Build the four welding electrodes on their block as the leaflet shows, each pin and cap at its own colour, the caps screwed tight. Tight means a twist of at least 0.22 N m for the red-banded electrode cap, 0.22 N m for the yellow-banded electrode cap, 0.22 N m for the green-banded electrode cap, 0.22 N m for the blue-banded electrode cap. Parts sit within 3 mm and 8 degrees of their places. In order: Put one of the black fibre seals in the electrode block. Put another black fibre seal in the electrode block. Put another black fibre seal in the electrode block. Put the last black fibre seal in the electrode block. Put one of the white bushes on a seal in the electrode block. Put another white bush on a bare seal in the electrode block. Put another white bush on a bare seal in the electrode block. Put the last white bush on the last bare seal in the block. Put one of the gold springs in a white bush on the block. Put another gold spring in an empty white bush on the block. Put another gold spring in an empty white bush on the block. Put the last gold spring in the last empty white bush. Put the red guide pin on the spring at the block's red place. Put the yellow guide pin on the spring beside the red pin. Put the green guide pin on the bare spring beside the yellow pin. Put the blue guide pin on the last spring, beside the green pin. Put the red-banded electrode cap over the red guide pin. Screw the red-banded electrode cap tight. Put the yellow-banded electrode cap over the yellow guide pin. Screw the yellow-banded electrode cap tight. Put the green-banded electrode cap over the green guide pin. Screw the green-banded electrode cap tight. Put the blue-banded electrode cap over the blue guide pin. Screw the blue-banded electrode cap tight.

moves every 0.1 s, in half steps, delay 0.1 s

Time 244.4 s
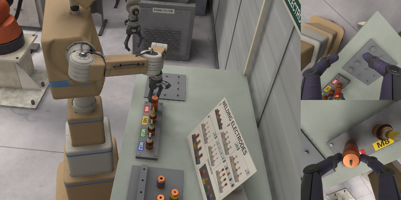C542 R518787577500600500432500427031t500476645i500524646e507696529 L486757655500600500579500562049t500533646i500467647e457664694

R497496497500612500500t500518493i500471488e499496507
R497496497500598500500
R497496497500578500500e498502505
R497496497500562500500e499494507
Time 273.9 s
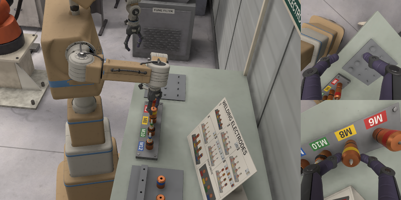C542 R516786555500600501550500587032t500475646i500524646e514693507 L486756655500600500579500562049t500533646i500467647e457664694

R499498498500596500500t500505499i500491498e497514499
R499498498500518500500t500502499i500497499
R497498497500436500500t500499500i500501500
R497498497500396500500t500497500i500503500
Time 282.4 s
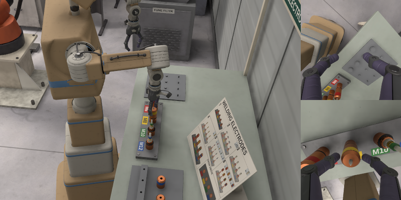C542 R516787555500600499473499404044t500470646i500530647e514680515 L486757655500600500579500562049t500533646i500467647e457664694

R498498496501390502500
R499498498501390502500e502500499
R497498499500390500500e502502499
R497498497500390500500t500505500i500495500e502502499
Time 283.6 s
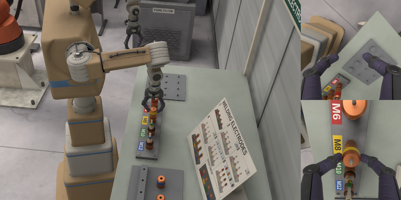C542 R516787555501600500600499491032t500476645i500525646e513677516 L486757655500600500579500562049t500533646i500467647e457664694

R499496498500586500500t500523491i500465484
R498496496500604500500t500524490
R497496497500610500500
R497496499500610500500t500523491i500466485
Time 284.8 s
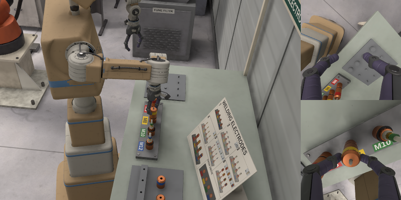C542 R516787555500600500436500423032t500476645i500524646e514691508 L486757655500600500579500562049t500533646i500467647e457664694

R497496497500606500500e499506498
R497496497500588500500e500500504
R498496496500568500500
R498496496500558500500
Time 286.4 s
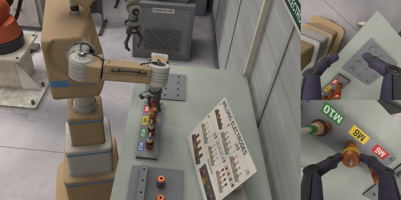C542 R516787555499600500452500588031t500476645i500524646e514694507 L486756655500600500579500562049t500533646i500467647e457664694

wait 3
Rt500517494i500475490
Rt500507498i500489497
Rt500499500i500501500
Rt500497500i500503500
Rt500496500i500505500
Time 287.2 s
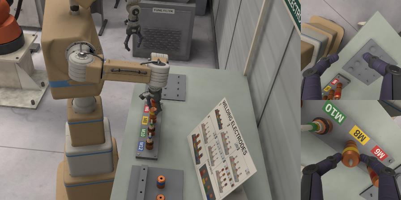C542 R516787555499600500446500584034t500474645i500525646e514694507 L486757655500600500579500562049t500533646i500467647e457664694

Rt500492500i500508500
hold
Rt500496500
R499496498
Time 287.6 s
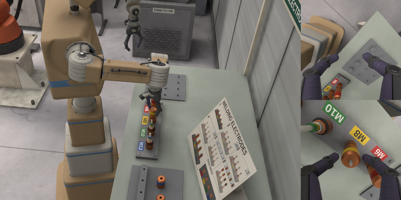C542 R515787555499600500446500584048t500467645i500532646e514694507 L486757655500600500579500562049t500533646i500467647e457664694

R499486498t500500501
R498472496t500499501i500501501e504474498
R497454497500498500500i500501500e505454502
R498436494500494500500t500499500e507438501
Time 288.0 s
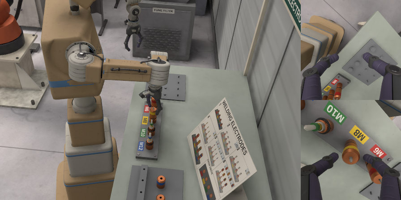C542 R516785555499600500446499584050t500466646i500533646e515691507 L486757655500600500579500562049t500533646i500467647e457664694

R499440477500482500500e505442481
R500454454500470500500e502454460
R502472438500464500500
R502490429499464503500
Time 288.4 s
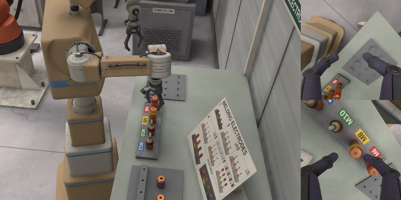C542 R516773550500600500435500576052t500466646i500534646e516679502 L486757655500600500579500562049t500533646i500467647e457664694

R503498427499464503500
R502504428500464500500
R502504428500462500500
R502504429500464500500
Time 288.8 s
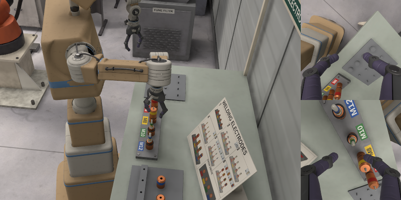C542 R517773533500600500415499553052t500465646i500534646e515677488 L486756655500600500579500562049t500533646i500467647e457664694

R503504427500464500500
R503504427500464500500
R503504427499462498500
R502504428497462499500
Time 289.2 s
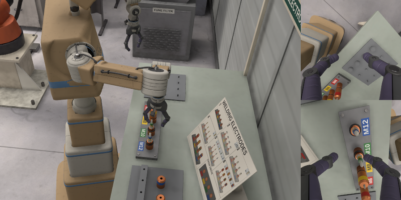C542 R518774517499600501404499527052t500465646i500534646e511677473 L486756654500600500579500562049t500533646i500467647e457664694

R502504428498464501500
R502506429500464500500
R502508429500462500500
R502508429500462500500
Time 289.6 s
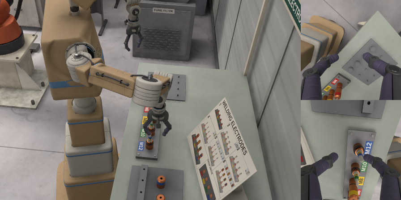C542 R519775504499600500400499503052t500465646i500534646e505677460 L486756654500600500579500562049t500533646i500467647e457664694

R502508429499464498500
R503508431499464498500
R503508431500464500500e466512460
R501508432500464500500e464516461
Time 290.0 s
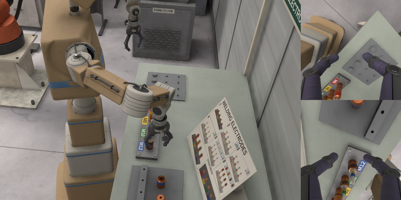C542 R520778486500600500404500472052t500465646i500534646e497678449 L486756654500600500579500562049t500533646i500467647e457664694

R502508428497462499500e466516467
R502508429497462499500e470508471
R501508432499464498500e470510476
R501508432499464498500e471512478
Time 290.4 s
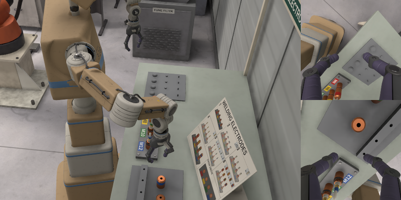C542 R521780473499600500414499450052t500465646i500534646e488681442 L486756654500600500579500562049t500533646i500467647e457664694

R502508429500462500500
R502506429500462500500
R501508432499462498500
R503508431499462498500
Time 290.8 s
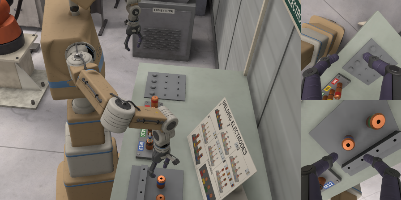C542 R522783455499600500433500426052t500465646i500534646e482683437 L486756654500600500579500562049t500533646i500467647e457664694

R503508431499462498500
R502508434499464498500
R501508441498470501500
R499508452498480501500
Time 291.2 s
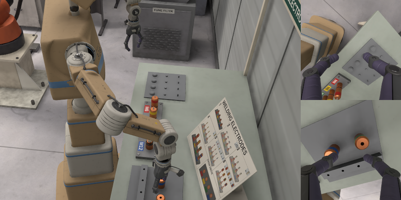C542 R523785440500600501456500410052t500465646i500534646e479684435 L486756654500600500579500562049t500533646i500467647e457664694

R502506469499488498500
R500506480
R498504490
R497502497
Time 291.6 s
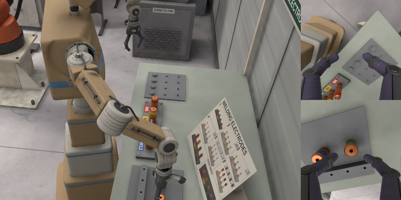C542 R524788434500600500463500407052t500465646i500534646e479685435 L486756654500600500579500562049t500533646i500467647e457664694

R497500499
hold
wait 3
R497496503
R496496506
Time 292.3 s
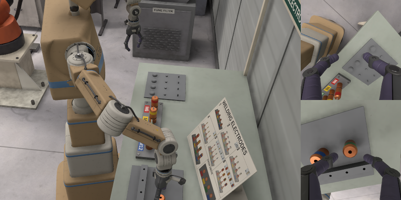C542 R524788433500600500463500407052t500465646i500534646e480685436 L486756654500600500579500562049t500533646i500467647e457664694

hold
hold
R497510503
R497524503
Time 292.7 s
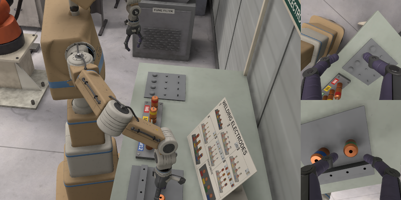C542 R524788434500600500462500407052t500465646i500534646e480685435 L486756654500600500579500562049t500533646i500467647e457664694

R497532503
R497532503
R496526502
R498518501t500506500i500494500
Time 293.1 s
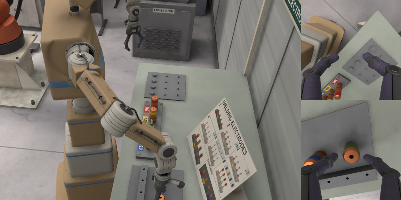C542 R523796434500600500462500407052t500465646i500534646e482688437 L486756654500600500579500562049t500533646i500467647e457664694

R498508501t500503500i500498500
R496502502t500509498i500487498
Rt500504500i500496500
Rt500505500i500496500
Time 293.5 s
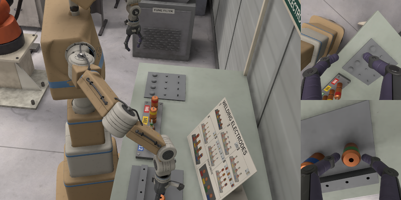C542 R523799434500600500463500407039t500472645i500527646e483690438 L486756654500600500579500562049t500533646i500467647e457664694

R499496503t500503501i500502501
Rt500504500
Rt500509497i500485496
Rt500516494i500474491
Rt500512495i500479493
Rt500513496i500480494
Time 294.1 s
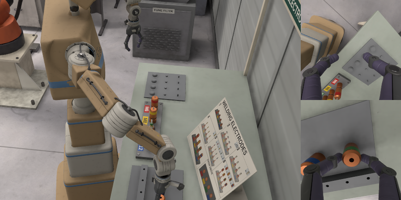C542 R523799434500600500462500407032t500476645i500525646e483690438 L486756654500600500579500562049t500533646i500467647e457664694

R498492501t500512497i500482495
R498480501500496500500
R496462506500490500500i500483495
R494442522500480500500t500511496i500484495
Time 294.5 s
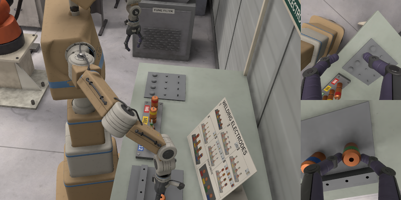C542 R523796434500600500464500407032t500476646i500525646e483689438 L486756654500600500579500562049t500533646i500467647e457664694

R494432542500468500500i500483494
R491438560500462500500t500513496i500481494
R490452572500464500500t500514495i500478493
R490462578500464500500t500516494i500476491
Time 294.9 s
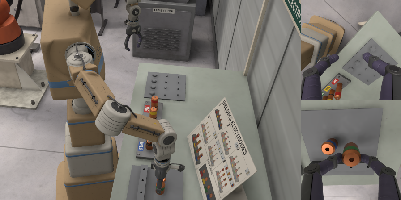C542 R522784444501600500487500401032t500477646i500525646e478684435 L486756654500600500579500562049t500533646i500467647e457664694

R492468582501462502500t500517494i500473490
R491472585501462502500t500519493i500472489
R490474583501464502500
R489474585500464500500t500518493i500473489
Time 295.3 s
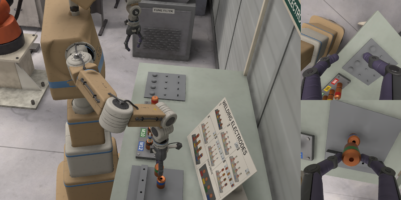C542 R521778461500600500515500401031t500477646i500525646e481682436 L486756654500600500579500562049t500533646i500467647e457664694

R489474585500464500500
R489474585501462502500
R490474583501462502500t500517494i500474490
R490474583500464500500e549480544
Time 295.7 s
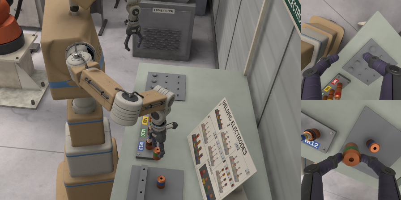C542 R519774479500600499542499409031t500477645i500525646e488680442 L486756654500600500579500562049t500533646i500467647e457664694

R489474585502464499500e548482551
R489476585503462501500e548484556
R488476584501462502500e548486560
R491474585500464500500e547482565
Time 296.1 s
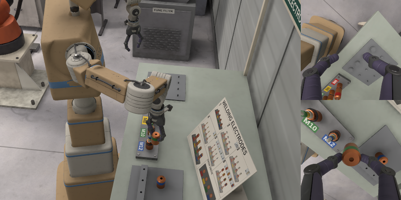C542 R517770495500600500563500422031t500477646i500525646e499676452 L486757654500600500579500562049t500533646i500467647e457665694

R489480581500464500500e542486567
R489480585502462499500e539486575
R489482585501462502500
R490488583501464502500
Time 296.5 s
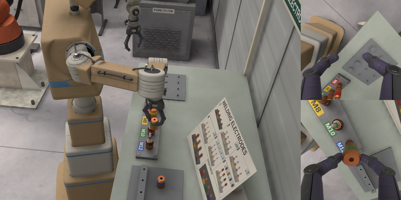C542 R515765516500600500584499446031t500477646i500525646e508673467 L486756654500600500579500562049t500533646i500467647e457664694

R491500580502464499500
R491526560502464499500
R492552538500464500500
R496558515500470500500
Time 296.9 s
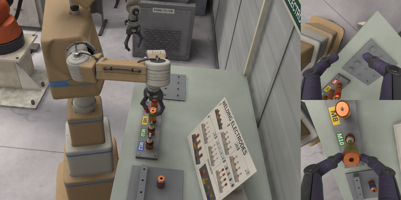C542 R514769531500600499596500471031t500477646i500525646e514674483 L486757655500600500579500562049t500533646i500467647e457664694

R499550503502478499500
R498538496502488499500
R497524497
R497512499
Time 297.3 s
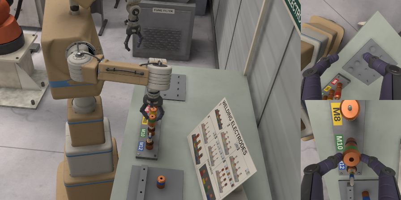C542 R514780533500600500599500485031t500477646i500525646e515682487 L486756654500600500579500562049t500533646i500467647e457664694

R497504499
R499500498
hold
hold
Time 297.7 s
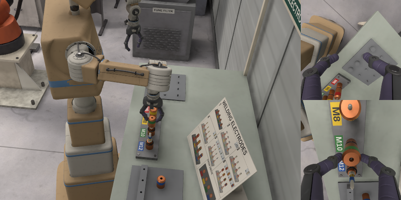C542 R514782533500600500599500484031t500477646i500525646e515683487 L486756655500600500579500562049t500533646i500467647e457664694

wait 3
R498496496
hold
R498496496
hold
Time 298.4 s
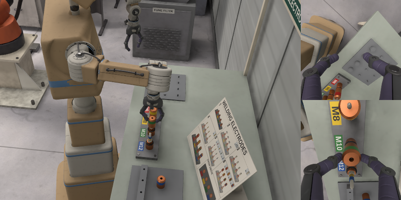C542 R514782532500600500599500484031t500477646i500525646e515683487 L486756655500600500579500562049t500533646i500467647e457664694

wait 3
R497496499
hold
hold
R497498499
R497500497
R497504497
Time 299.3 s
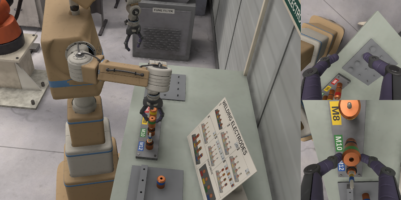C542 R514782532500600500599500484031t500477646i500525646e515684487 L486756655500600500579500562049t500533646i500467647e457664694

R497506497
R497506499
R497504499
R497504499
